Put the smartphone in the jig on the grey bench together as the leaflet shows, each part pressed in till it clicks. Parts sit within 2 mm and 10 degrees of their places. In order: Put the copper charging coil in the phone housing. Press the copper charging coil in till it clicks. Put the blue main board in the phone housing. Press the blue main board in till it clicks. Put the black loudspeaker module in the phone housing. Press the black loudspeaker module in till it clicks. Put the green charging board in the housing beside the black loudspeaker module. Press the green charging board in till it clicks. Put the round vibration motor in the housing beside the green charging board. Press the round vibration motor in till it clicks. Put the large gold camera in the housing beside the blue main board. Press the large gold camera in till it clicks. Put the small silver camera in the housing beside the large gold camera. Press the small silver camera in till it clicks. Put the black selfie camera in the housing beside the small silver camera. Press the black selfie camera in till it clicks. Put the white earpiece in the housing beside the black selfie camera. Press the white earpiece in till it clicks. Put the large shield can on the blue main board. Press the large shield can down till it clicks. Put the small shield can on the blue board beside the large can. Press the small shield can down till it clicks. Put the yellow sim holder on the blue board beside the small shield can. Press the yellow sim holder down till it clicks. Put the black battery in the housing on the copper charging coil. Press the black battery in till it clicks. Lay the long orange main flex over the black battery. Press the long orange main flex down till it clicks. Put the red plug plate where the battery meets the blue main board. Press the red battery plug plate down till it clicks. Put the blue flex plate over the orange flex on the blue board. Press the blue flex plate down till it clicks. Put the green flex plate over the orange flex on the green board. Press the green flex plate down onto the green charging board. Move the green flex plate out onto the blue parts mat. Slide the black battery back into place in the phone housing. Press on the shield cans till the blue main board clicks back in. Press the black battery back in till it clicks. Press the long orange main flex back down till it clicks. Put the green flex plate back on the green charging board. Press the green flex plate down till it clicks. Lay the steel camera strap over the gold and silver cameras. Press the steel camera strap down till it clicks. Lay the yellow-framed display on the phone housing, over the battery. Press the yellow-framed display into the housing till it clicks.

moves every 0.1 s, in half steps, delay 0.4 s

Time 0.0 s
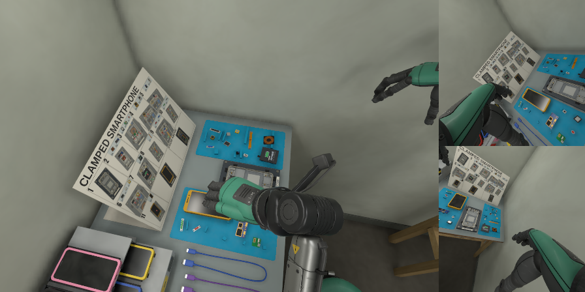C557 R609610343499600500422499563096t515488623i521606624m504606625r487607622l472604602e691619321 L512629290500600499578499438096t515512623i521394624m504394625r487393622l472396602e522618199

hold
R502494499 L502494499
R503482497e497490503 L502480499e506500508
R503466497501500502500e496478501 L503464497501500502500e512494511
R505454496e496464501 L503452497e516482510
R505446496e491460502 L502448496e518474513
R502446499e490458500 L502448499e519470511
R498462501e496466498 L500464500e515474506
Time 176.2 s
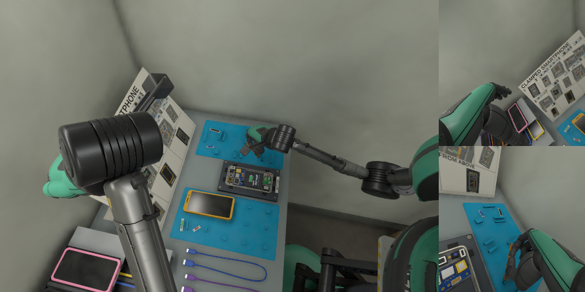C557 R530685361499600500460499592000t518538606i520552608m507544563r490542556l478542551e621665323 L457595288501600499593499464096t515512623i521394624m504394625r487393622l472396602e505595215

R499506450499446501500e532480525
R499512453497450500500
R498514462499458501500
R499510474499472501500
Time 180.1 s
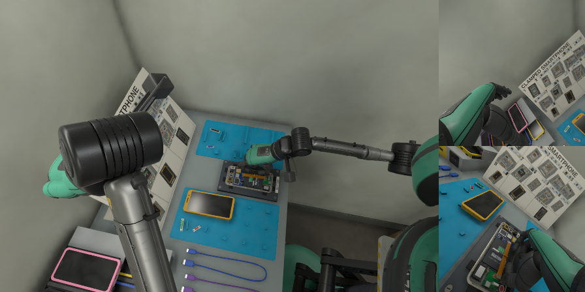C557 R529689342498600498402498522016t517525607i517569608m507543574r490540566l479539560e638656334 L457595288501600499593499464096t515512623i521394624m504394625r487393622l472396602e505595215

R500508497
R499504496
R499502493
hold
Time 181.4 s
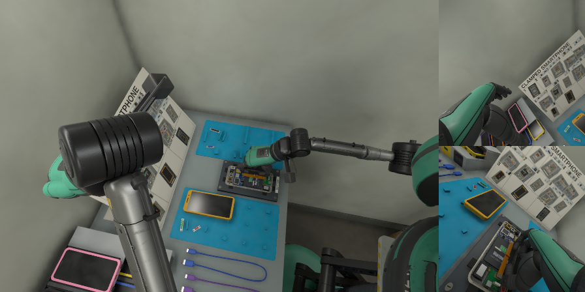C557 R529691342498600498402498520017t517524606i517569607m507543574r490540566l479539560e638655334 L457595288501600499593499464096t515512623i521394624m504394625r487393622l472396602e505595215

R500494500t500502501l500500501
Rt500503501i500497501m500500502l500500502
hold
Rt500501500i500499500
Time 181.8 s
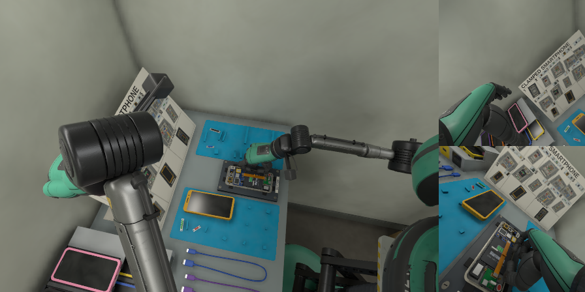C557 R529689343498600498402498520008t517531605i518564606m507544572r490540564l479539558e638655335 L457595288501600499593499464096t515512623i521394624m504394625r487393622l472396602e505595215

Rt500501499i500497499m500500499r500500499l500500499
R499502490t500501500i500499500m500500501r500501500l501500500
R499508474t500501499i500498499m500501500
R502512475t500499501i500500501m500500501
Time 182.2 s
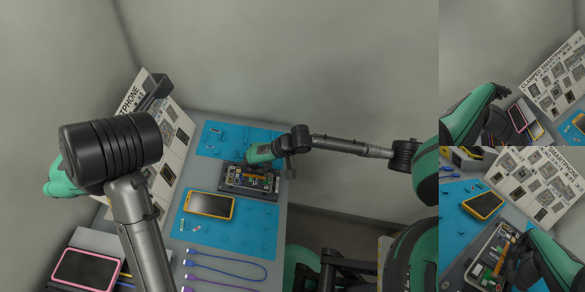C557 R530688343498600498402498520004t517533606i518560608m506543574r490540566l479539560e638655335 L457595288501600499593499464096t515512623i521394624m504394625r487393622l472396602e505595215

R502516487t501500500i500499500
R500518497t501503499i501497499m500500498r500500498l500500498
R500518500t500501500i500500501m499500500r500499500l499500500
R501522499t500500501m500500501
R501526499t500500501i500500501m500500501l500500501
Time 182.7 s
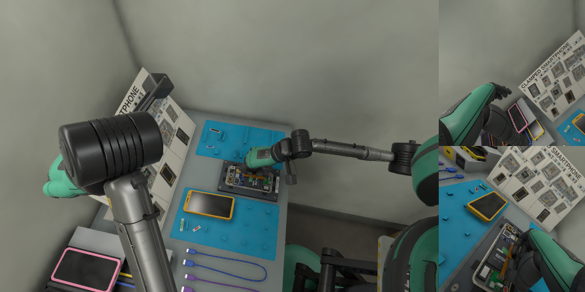C557 R529690339498600498402498520002t517534606i518559607m506544574r490541566l479539560e638656334 L457595288501600499593499464096t515512623i521394624m504394625r487393622l472396602e505595215

R503528497t500503500i500498500m500500498r500501498l501500499
Rt501506499i501496499m500500497r500500497l501500497
R503514500m500500497
R504494499m500500497r500500497l501500497
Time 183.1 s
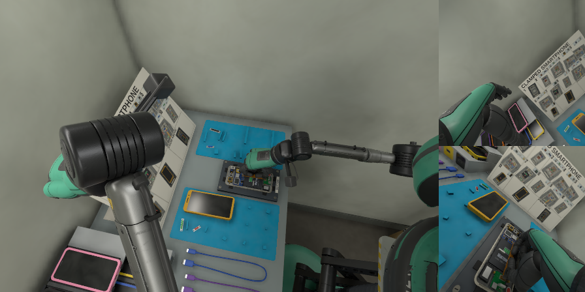C557 R529691339496600499402497520000t518535605i519558606m506543574r490540566l478539559e638656333 L458595288501600499593499464096t515512623i521394624m504394625r487393622l472396602e505595215

R503476503t501503500m500500497r500500497
R501460510t500501500m500500497r500500497l500500498
R502466509t499496502i499504502m500500499r500500499l500500499
R501484504t499495503i499505503m500500506r499501504l500500504
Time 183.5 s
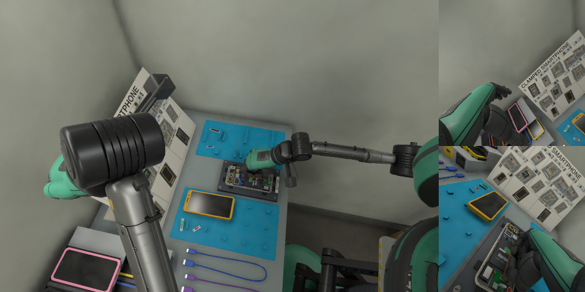C557 R529691339497600498402497520000t517538603i520555604m506543571r490540564l479539557e639656333 L458595288501600499593499464096t515512623i521394624m504394625r487393622l472396602e505595215

hold
Rt500498501i499502501
Rr500500502
R491498490500506500500t500497500i499502500l500500501
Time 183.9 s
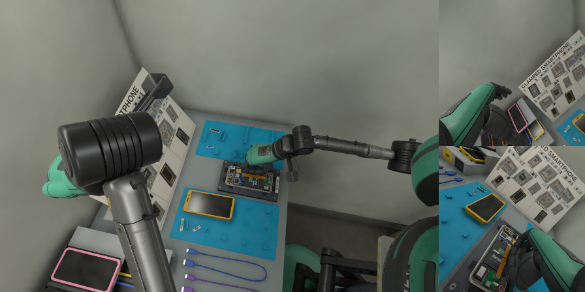C557 R530685340498600498402498520000t518539604i520555606m506543568r491540561l479539555e638655335 L457595288501600499593499464096t515512623i521394624m504394625r487393622l472396602e505595215

R475498474500514500500t500498500
R453498456500526500500
R433500439501538499500
R419500427501544499500
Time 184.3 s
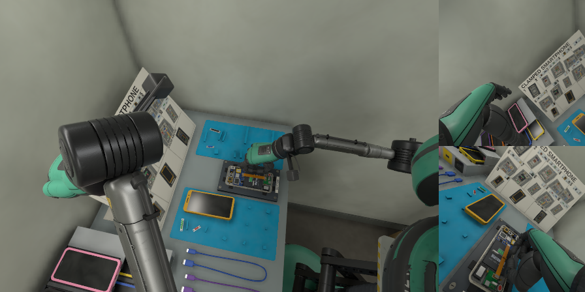C557 R530685341498600498402498520001t518535607i518559608m506543574r490540565l479539559e638655336 L457595288501600499593499464096t515512623i521394624m504394625r487393622l472396602e505595215

R418498423500544500500
R420498424500544500500
R420498424500544500500e390504442
R420498424500544500500e387484469
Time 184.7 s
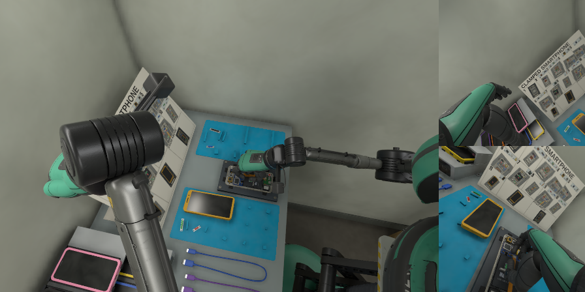C557 R521685332498600498407499537004t517533607i518561608m506543574r490540566l479539560e626661330 L458595288501600499593499464096t515512623i521394624m504394625r487393622l472396602e505595215

R419498427501546501500e385470482
R426506435501542501500e397468468
R434516441500536500500e415472449
R455520455500526500500e443478454
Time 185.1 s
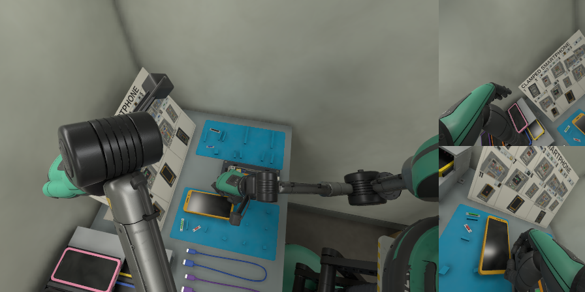C557 R503685315499600498424500565004t517533607i518561608m506543574r490540566l479539560e602666316 L457595288501600499593499464096t515512623i521394624m504394625r487393622l472396602e505595215

R475516472500516500500e469486477
R491510490e488492495
R499506499499502501500
hold
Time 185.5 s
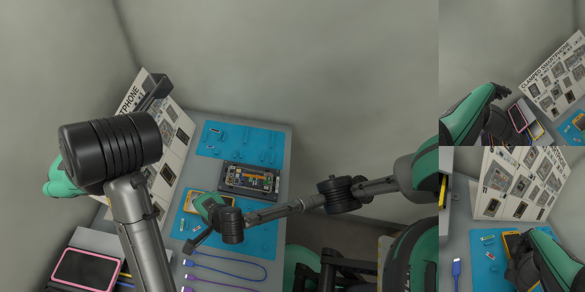C557 R487686301498600499447500585004t517533607i518561608m506543574r490540566l479539560e581660308 L457595288501600499593499464096t515512623i521394624m504394625r487393622l472396602e505595215

hold
hold
R495516497
R490530495500498500500
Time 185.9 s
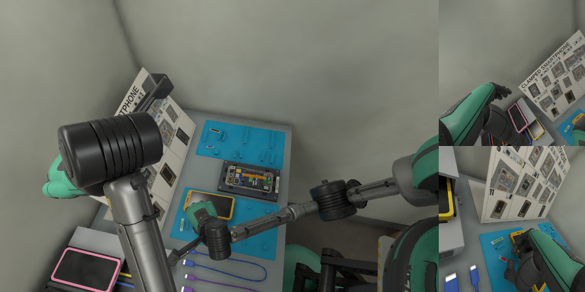C557 R484688297498600500453500588004t518533607i518561608m506543574r490540566l479539560e576658305 L457595288501600499593499464096t515512623i521394624m504394625r487393622l472396602e505595215

R493530495
R499520499t500503500i500497500
Rt500505500i501495500
R501502499i501495500
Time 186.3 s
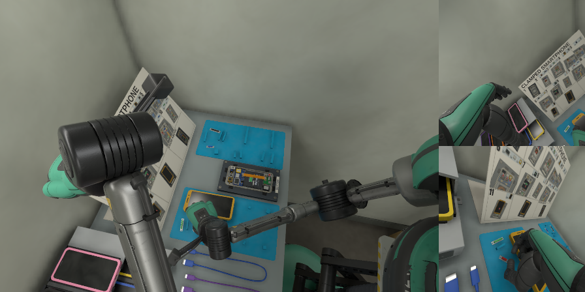C557 R483690297498600499453500588004t518533607i518561608m506543574r490540566l479539560e576658305 L457595288501600499593499464096t515512623i521394624m504394625r487393622l472396602e505595215

Ri501495500
Ri500495500
Rt500501500i500495500
Rt500498499i500498499
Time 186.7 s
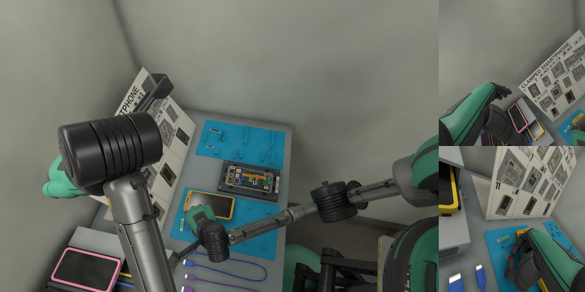C557 R483694297498600499452500588000t518536607i518559608m506543574r490540566l479539560e576658304 L457595288501600499593499464096t515512623i521394624m504394625r487393622l472396602e505595215

Rt501501497i501497497m500500497r500500498l500500498
R500500500r500500497
R500492500t501505498i501496498m500500497l501500497
R503482503500498500500t500504499i500497499m500500497r500500497
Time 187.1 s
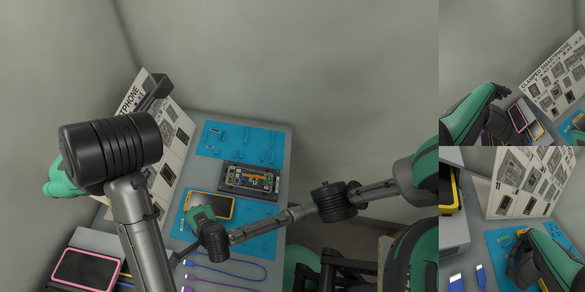C557 R482694296498600499452500588000t517538607i519554609m506543574r490540566l479539560e576658304 L457595288501600499593499464096t515512623i521394624m504394625r487393622l472396602e505595215

R515456516500490500500m500500497r500500497l501501498
R532438533500480500500m500500497l500500498
R552454556500468500500m500500497r500500497l500500498e558514577
R568482574500456500500m500500497l500500498e584512604
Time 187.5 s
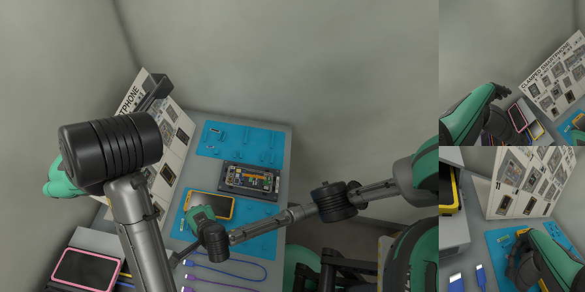C557 R483694296498600499452500588000t518537605i519552607m506543571r490540563l479539558e576658304 L457595288501600499593499464096t515512623i521394624m504394625r487393622l472396602e505595215

R577498581500450500500e605504610
R580500581500448500500i501496498m500501498r500501498l500501498
R579500580500450500500
R575500578500452500500
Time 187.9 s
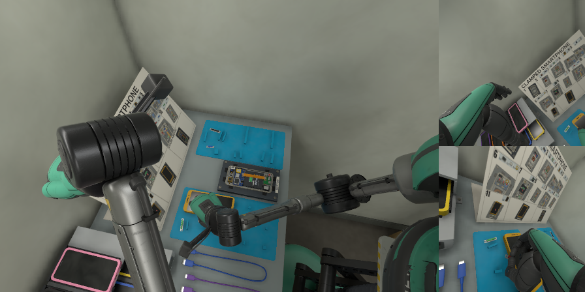C557 R489684303498600499441499580000t518537606i519553608m507543568r490540560l479540555e583660313 L457595288501600499593499464096t515512623i521394624m504394625r487393622l472396602e505595215

R568506571499456499500r500502499
R559512560499462499500
R539512541500474500500
R520510522500486500500
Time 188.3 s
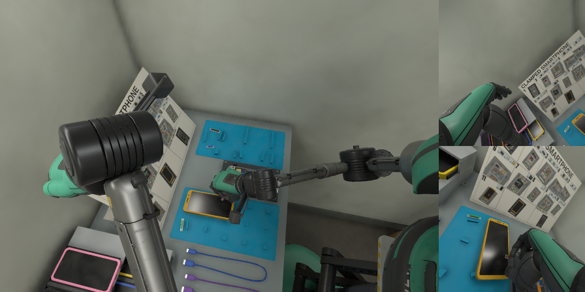C557 R505684320498600499416499554000t518537606i519552608m507544565r490541558l478541553e606659335 L457595288501600499593499464096t515512623i521394624m504394625r487393622l472396602e505595215

R508506509
hold
R500500500500500500500
hold
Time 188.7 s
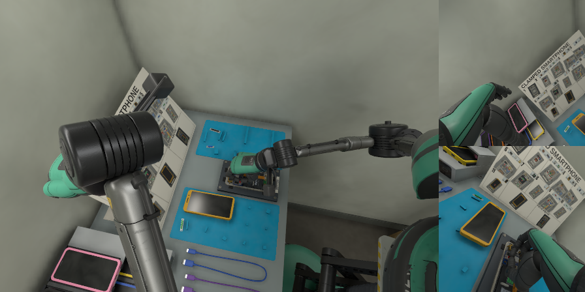C557 R517686333498600498404498529000t518537606i519552608m507544565r490542557l478541552e625649348 L457595288501600499593499464096t515512623i521394624m504394625r487393622l472396602e505595215

hold
R500506500500506500500
R500510500500512500500
R501512499
R501508499501504499500t500503499i500497498
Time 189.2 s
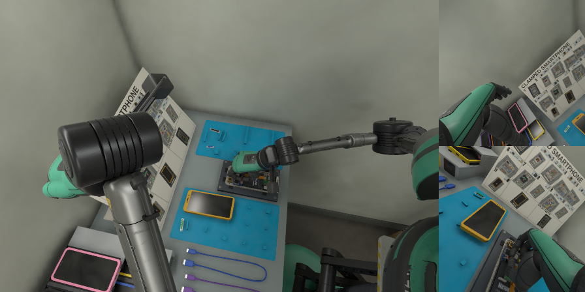C557 R518687334498600498404499526000t518537606i519552608m507544565r490542557l478541552e626648349 L457595288501600499593499464096t515512623i521394624m504394625r487393622l472396602e505595215

Rt500501500i500499500
R500502500500500500500t500499500i500501500
R500500500t500498500
Rt500497500i500503500
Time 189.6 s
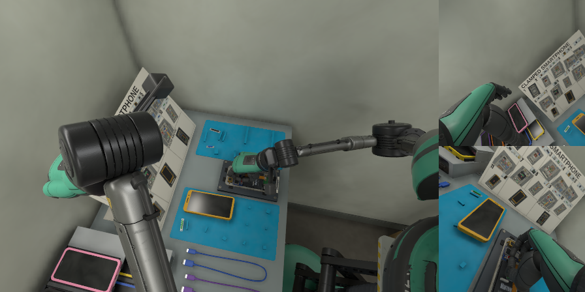C557 R518689334498600498405499531000t518537606i519552608m507544565r490542557l478541552e626649347 L457595288501600499593499464096t515512623i521394624m504394625r487393622l472396602e505595215

Rt500497500i500504500m500500501r500500501l500500501
Rt500499500i499505500m500499505r500499504l500500503
Rt500501501m500499507l500499503
hold
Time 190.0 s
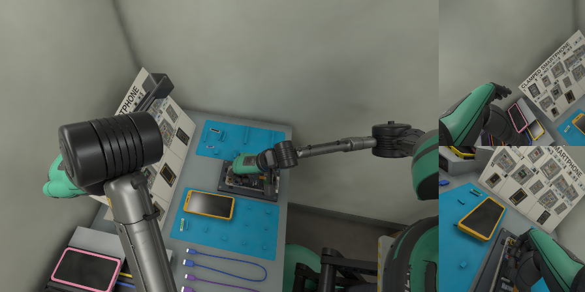C557 R518690334498600498405499532000t518536606i519553608m507544565r490542557l478541552e626649347 L457595288501600499593499464096t515512623i521394624m504394625r487393622l472396602e505595215

R500492500t500501500r500500502l500500502
R500486500m500500502l500500502
R502484506m500500502r500500502
R505486512m500500502r500500502l500500502
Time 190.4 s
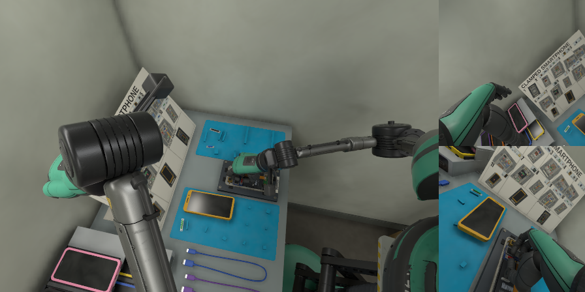C557 R518690334498600498405499532001t517534606i518558608m507543569r490541560l478540555e626649347 L457595288501600499593499464096t515512623i521394624m504394625r487393622l472396602e505595215

R504490510
R501496504r499500502
Rl501500501
hold
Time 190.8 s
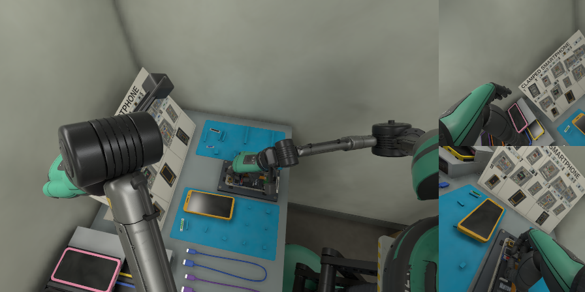C557 R518687335498600499405499532001t518535606i518559608m507543573r490541562l478540557e626649348 L457595288501600499593499464096t515512623i521394624m504394625r487393622l472396602e505595215

R499500499501500501500r500499501
R489504496504500510500l500499501
R479510492506500519500
R485516492505500514500
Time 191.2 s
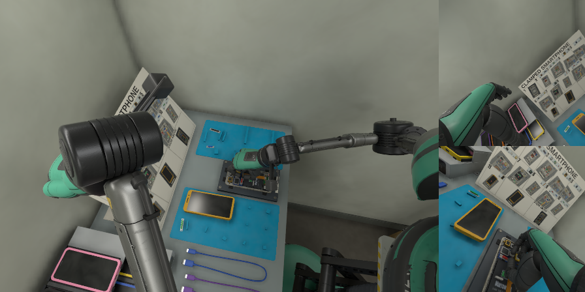C557 R519686336498600499405499532001t518535606i518559608m507543574r490541565l478540559e627648348 L457595288501600499593499464096t515512623i521394624m504394625r487393622l472396602e505595215

R495516497
R500520500l501500500
R500524500
R500528500500500500500t500499502
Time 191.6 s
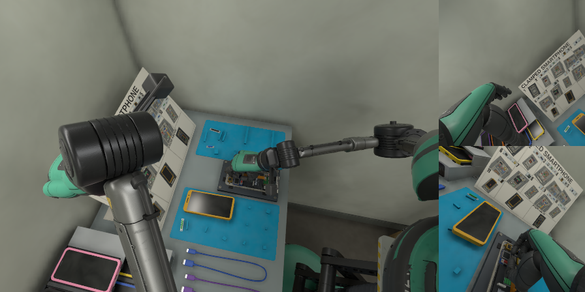C557 R516688335490599501406490532001t518535606i518559608m507543574r490540566l478539560e627649347 L457595288501600499593499464096t515512623i521394624m504394625r487393622l472396602e505595215

R499532501t501499503
hold
R498526504t502497506
R497506503t502496507
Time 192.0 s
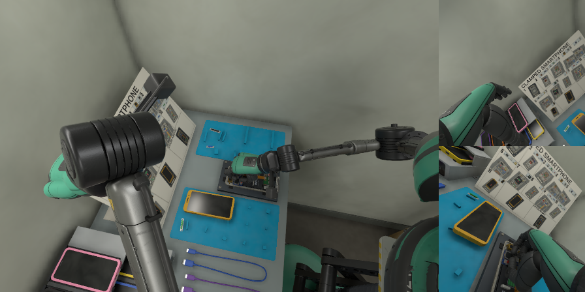C557 R516690335488599502406488532000t517537603i518559608m507543574r490540566l479539560e628650345 L458594288500600499593499464096t515512623i521394624m504394625r487393622l472396602e505595215

R498482504t502496508
R498466507t502495508e496486517
R501460510t501497504
R505472506t499501499
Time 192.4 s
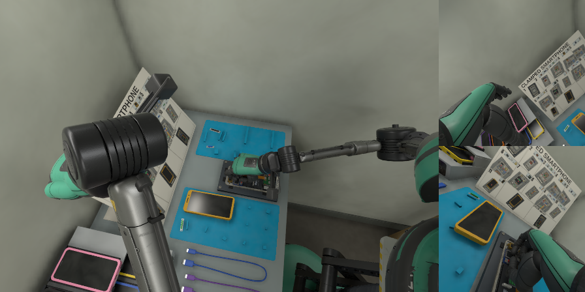C557 R516690335488599502406488531000t517538601i518559608m507543574r490540566l479539560e628650345 L458594288500600500593499464096t515512623i521394624m504394625r487393622l472396602e505595215

R504488502t499502497
Rt499502497
hold
R499500501500502500500t500498499i500502499
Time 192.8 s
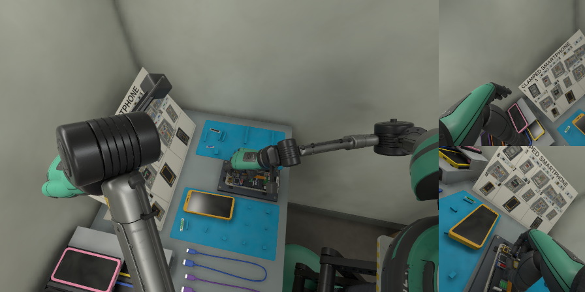C557 R516684337489599502406489532003t519533610i518559608m507543574r490540566l479539560e628648348 L457595288501600499593499464096t515512623i521394624m504394625r487393622l472396602e505595215

R494500511500512500500i500502500
R486502520499522499500
R477504534497538497500
R470506545499552496500
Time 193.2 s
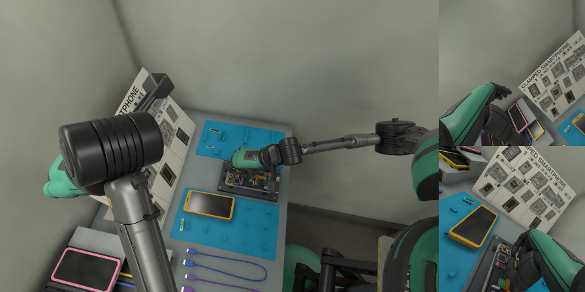C557 R516683337489599502406489532001t518535607i518559608m507543574r490540566l479539560e628648348 L457595288501600499593499464096t515512623i521394624m504394625r487393622l472396602e505595215

R467504550499558496500
R466500552497560497500
R466498552497560497500
R468498552497558497500
